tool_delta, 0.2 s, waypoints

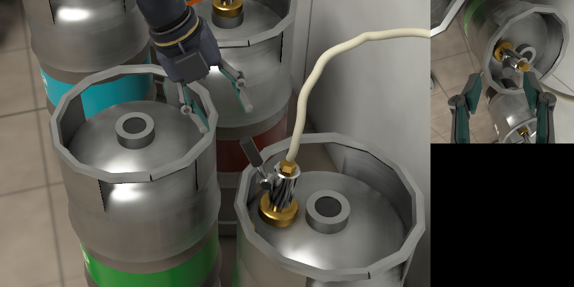R 1 643 683, 41 91 -8, 90 -38 20, 54. Camera 1357, -1 72 70, 100 2 0

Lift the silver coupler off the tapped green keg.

R501501480500500491500
